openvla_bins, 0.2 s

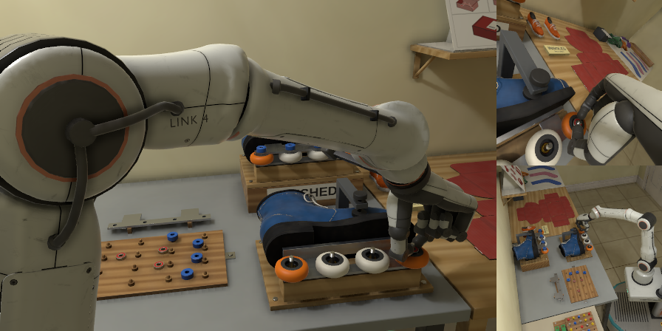R 294 153 732, 7 92 39, 80 -29 53, 5, tips 24 47 155, 26 82 156, 9 64 89, -14 61 79, -31 59 72. Base. Camera 516, -5 -92 -38

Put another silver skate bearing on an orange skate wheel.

128 128 128 128 128 128 0 128 128 128 128 128 128 128 128 128 128 128 128 128 128 128 128 128 128
